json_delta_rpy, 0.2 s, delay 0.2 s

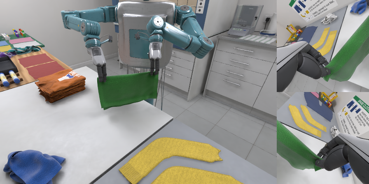R 605 -110 1030, 0 0 -100, 87 49 0, 5, tips 16 34 125, 21 56 126, 5 53 125. L 498 106 1030, 0 0 -100, -97 -26 0, 3, tips 15 -33 125, 22 -51 126, 3 -50 126. Base. Camera 1200 170 1364, -83 -16 -54, -19 98 0

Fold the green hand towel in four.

{"right": {"position": {"x": 14.4, "y": 12.6, "z": -5.6}, "rotation": {"roll": 0.0, "pitch": 0.0, "yaw": 5.4}, "grip": 0.00}, "left": {"position": {"x": -6.9, "y": -4.1, "z": -5.2}, "rotation": {"roll": 0.0, "pitch": -0.1, "yaw": 3.8}, "grip": 0.00}}
